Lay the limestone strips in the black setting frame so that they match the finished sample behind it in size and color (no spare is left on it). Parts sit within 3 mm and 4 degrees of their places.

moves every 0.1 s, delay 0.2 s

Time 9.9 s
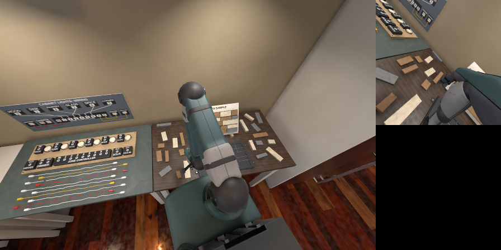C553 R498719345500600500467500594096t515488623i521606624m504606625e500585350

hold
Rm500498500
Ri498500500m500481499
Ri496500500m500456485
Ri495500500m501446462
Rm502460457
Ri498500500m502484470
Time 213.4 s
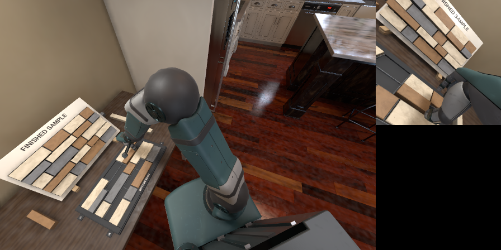C553 R420665342502600503414500551030t515516624i515578625m506543574e490542300

R516501532494518505500
R516500532495518506500
R517500532495518506500
R517500531496518507500
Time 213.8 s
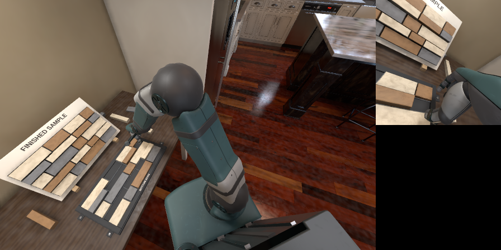C553 R425665355495600495430500572030t515516624i515578625m506543574e492542305

R517500531496518507500
R517501531496517507500
R517501531497517508500
R516500531497517509500
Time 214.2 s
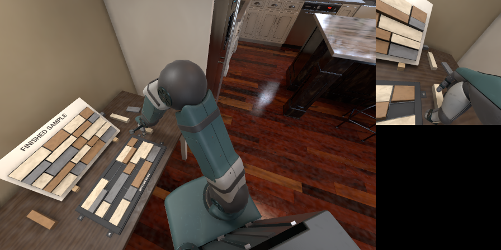C553 R431664367483598491452500588030t515515624i515578625m506543574e494544310

R516501529497517509500
R513505522498513507500
R509507515500508504500
R505505508500504502500
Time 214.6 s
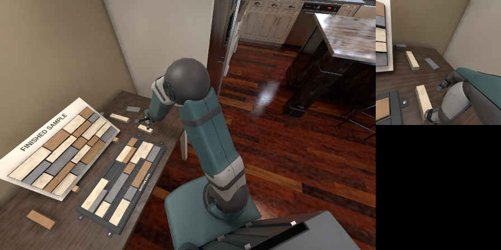C553 R437665379469595492475500597030t515515624i515579625m506543574e496545315

R503502503
hold
hold
hold
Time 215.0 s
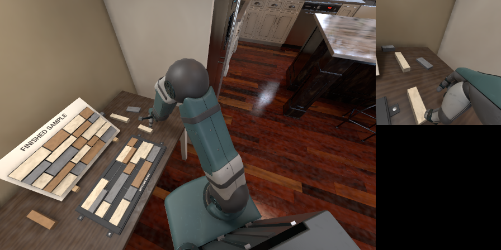C553 R439667383464593493483500598030t515515624i515579625m506543574e496547318

hold
R492507499500499501500
R483515497500499503500
R478521497500499503500
R479522497499500503500
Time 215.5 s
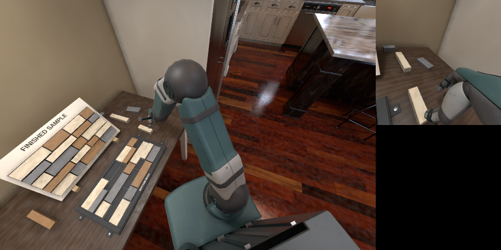C553 R436669383463593493482500598030t515515624i515579625m506543574e495548319

R486520498500500503500
R493517498
R497512499501497498500
R499508500501494494500
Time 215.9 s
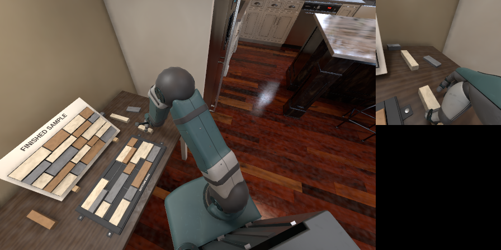C553 R429677382460591493482500598030t515515624i515579625m506543574e489555323

R499503500502491491500
R498500500503488489500
R497498500504486489500
R498499500505485489500
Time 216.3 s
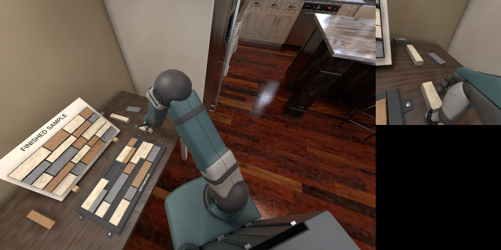C553 R429680382469595491472500596030t515515624i515579625m506543574e487557324

R499499501505485489500
R499499502505485489500
R498499502506485490500
R499500502506485491500
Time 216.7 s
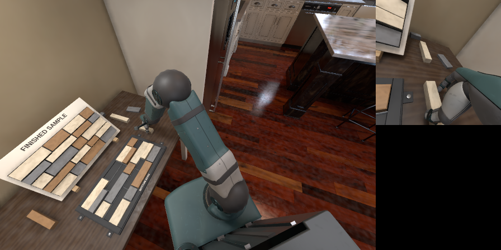C553 R429680382487599493452500587031t515515624i515579625m506543574e486557324

R499500502507485491500
R499500502508484491500i500499500
R498500501508484492500
R498500501508485492500t500501500
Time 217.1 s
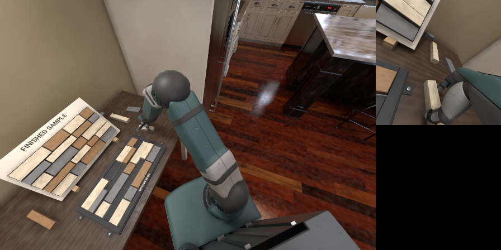C553 R429680384501600501433500574031t515515624i515579625m506543574e486557323

R499500501509485493500
R499500501509485493500i501499500
R499500501510485494500
R499501501510485494500
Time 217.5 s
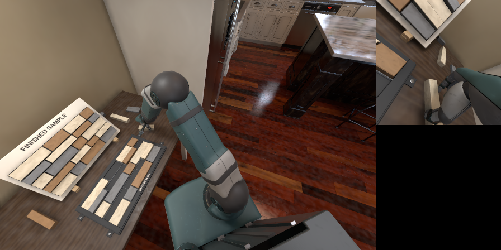C553 R429680385510598515418500557031t515515624i515579625m506543574e485558323

R499501500511486494500
R499501500511487495500
R499500501508491497500
R499500501502497499500
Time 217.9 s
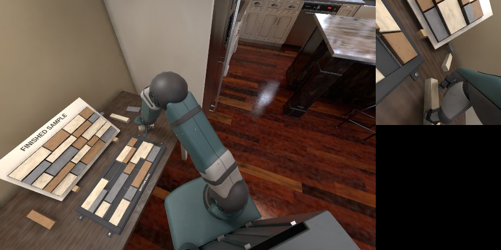C553 R429680386514594533408500539031t515515624i515578625m506543574e484558323

R500500501496505502500
R500499502491511504500
R500499503489514505500
R500499503489515506500
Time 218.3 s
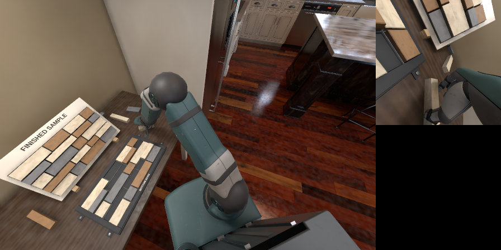C553 R429680386514593533408500538030t515515624i516578625m506543574e484558323

R501499502490515506500
R501499502490515507500t500505500i499495500
R501499502491516507500t500501500i500499500m500500499
R501500502491516507500t500504500i500497500m501500500
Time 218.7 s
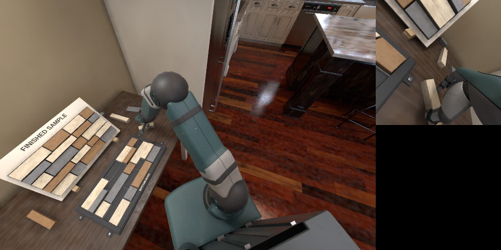C553 R429680387511598516418500557030t515516624i516578625m506543574e485559324

R502500502492515508500t500501500m500500499
R502500502493515508500t500503500i500497500m500500501
R502500501493516509500t500501500m499500500
R502500501493516509500m500500501
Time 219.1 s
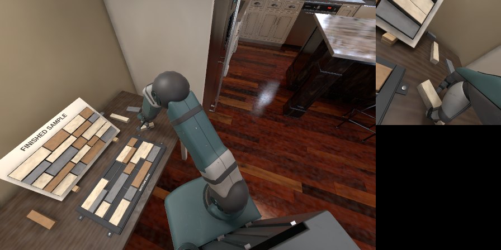C553 R429680387502600502433500575024t515519624i515574625m506543574e485559325

R502500501494515509500t500501500
R503500501495515509500
R503500501496513509500
R502500501497511508500
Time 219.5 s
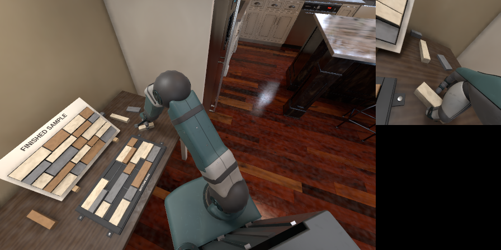C553 R429680387488599493452500588022t515520624i516573626m506543574e486559325

R501500500498506505500
hold
R500500500500500500500
hold
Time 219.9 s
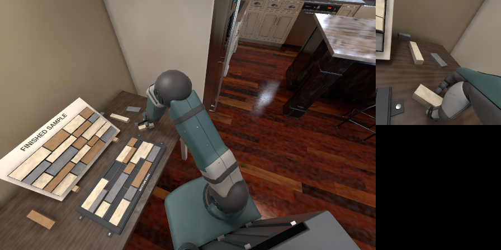C553 R429680387478597492464500593022t515521624i516573625m506543574e487558326

Rt500505500i500495500
hold
Rt500505500i500495500
Rt500505500i500495500
Ri500495500
Rt500501500i500499500
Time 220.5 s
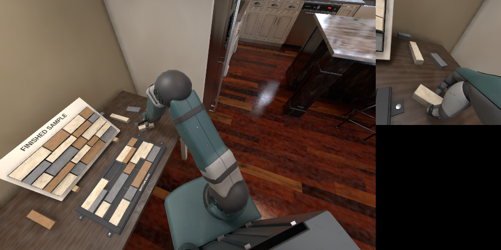C553 R429680387478597492464500593015t516525625i516568626m506543574e487559326

Rt500507498i500493498m500500499
Rt501514496i502486496m500500497
Rt501519494i502482494
Rm500500497
R500498500t501519495i503481494m500500497
R500490500m500500497
R500479498m500500497
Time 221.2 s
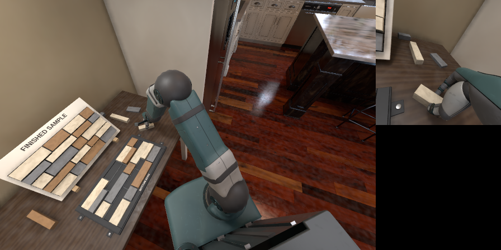C553 R429680387478597492464500593011t515528624i515565625m506543571e487559326

R500468491500498499500
R499462481501496499500m500500497
R498470466501492498500
R497483453501489497500m500500497
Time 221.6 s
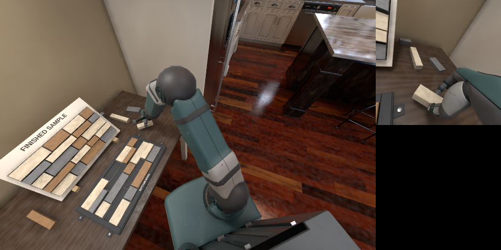C553 R429670385479597492462500592011t515528624i516565626m506544568e489554322

R496493446501487496500
R496497444501487497500
R496499444501486497500t502518494m500501498
R496499443502485497500
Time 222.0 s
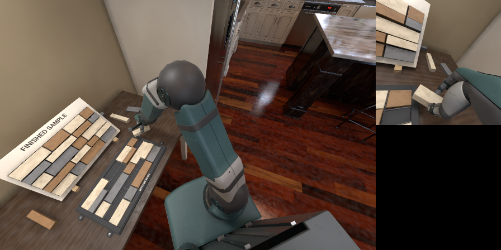C553 R428664366484598491448499585011t515528624i516565626m507544564e493544310

R495499443502485497500
R495498442501485497500
R495498442502484497500
R495498442502483498500
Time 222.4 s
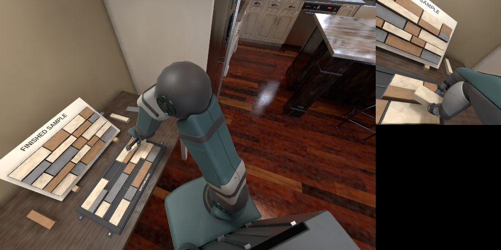C553 R427663343490599492431499573012t515528624i516565626m507545563e495539300

R495499441502483498500
R495499442502483498500
R495502446502483498500
R496506453502485499500
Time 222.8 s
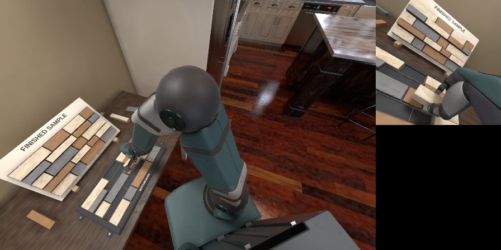C553 R426663320495600493416500554012t515528624i516565626m507545563e496536291

R497513468501490499500
R498517483
R498513493499499500500
hold
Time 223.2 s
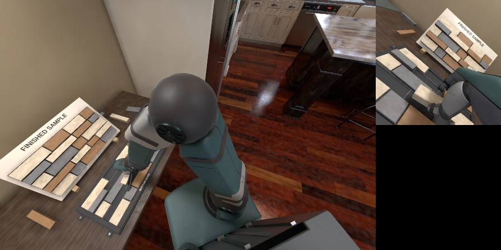C553 R426666305498600496407500538012t515528624i516565626m507545563e495536286

hold
R500499499
R500500499
R499504499499501500500t503518495
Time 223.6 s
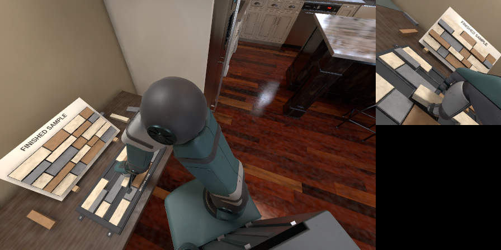C553 R425669303498600495407500538012t515528624i516565626m507545563e491537287

R499509500498502501500
R498511501
R500512500
R500510500
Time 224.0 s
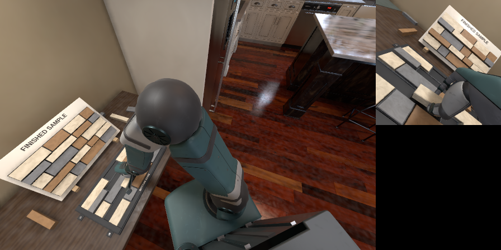C553 R425671303497600494408500539012t516528624i516565625m507545563e489538287

R501508500500500500500
R500506500
R500505500t502514496i502486496
Rt501505499i500495499
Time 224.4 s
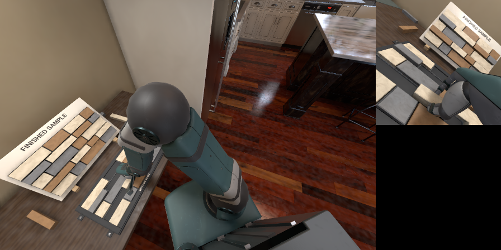C553 R425675303497600494408500540012t515528624i516565625m507545563e485541288

R501502499t501499500i500501500
Rt501497500i500503500
Rt501495500i501505500
R500500500t500494500i500506500m500499505
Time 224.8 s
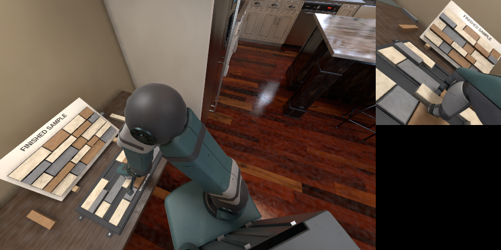C553 R425676303497600494408500540014t515527624i515567626m507545563e484542289

Rt500496500i500504500m500498507
Rm500499509
Ri499500500m500500506
Rm500501504
